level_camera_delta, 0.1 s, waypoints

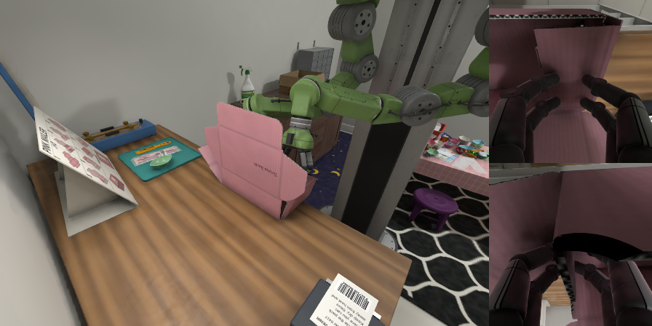R -32 487 703, -28 91 -31, 71 -2 -70, 0, tips 19 -4 141, 18 9 141, -18 7 144, -18 -7 144. L 137 404 554, -15 94 -32, 71 -12 -69, 28, tips 18 22 147, 18 -22 146, -18 -21 147, -18 22 146. Base. Camera 1287, 0 54 84, 100 1 0

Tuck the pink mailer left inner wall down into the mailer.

R504524502499500499500t500505499i500485495m500487494r500514493 L502502496486503514515t500506500i500488501m500494500r500505500 B500501500
